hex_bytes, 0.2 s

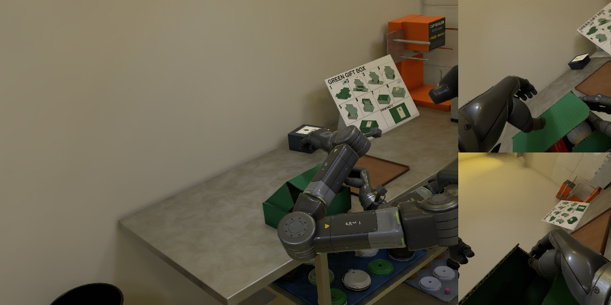R 238 784 1613, -82 -25 52, 57 -30 76, 0, tips 15 38 124, 20 53 126, 4 50 125, -12 48 120, -27 48 109. L 174 687 1537, -24 84 49, 37 55 -75, 55, tips 15 -12 124, 21 -82 125, 4 -81 125, -12 -82 121, -28 -84 109. Base. Camera 914, -6 38 92, 99 14 0

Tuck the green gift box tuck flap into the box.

800800800800800800FFF7EE7F680980080080080080080080080080080080080085E81D8917F77FD8056C2800800800800800800800800800800800800800800800800800800
